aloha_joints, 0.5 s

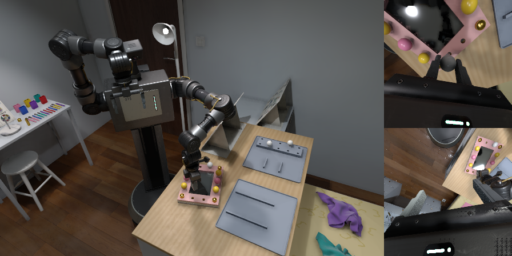R joints 163 4 -120 98 -53 69 -173, 384 -51 552, 0 0 -100, 0 100 0, 110. L joints 98 22 -113 97 -70 5 78, 529 176 121, 0 0 -100, 100 5 0, 33. Torso joints 725. Base. Camera 1365 -7 1100, -79 18 -59, 27 96 -6
[1.704, 0.376, -1.971, 1.692, -1.213, 0.084, 1.357, 0.30, 2.852, 0.073, -2.103, 1.708, -0.922, 1.209, -3.016, 1.00, 0.725, 0.000, 0.000, 0.000]

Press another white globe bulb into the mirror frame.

[1.691, 0.326, -1.967, 1.625, -1.212, 0.099, 1.334, 0.21, 2.851, 0.075, -2.103, 1.709, -0.922, 1.208, -3.016, 1.00, 0.725, 0.000, 0.000, 0.000]
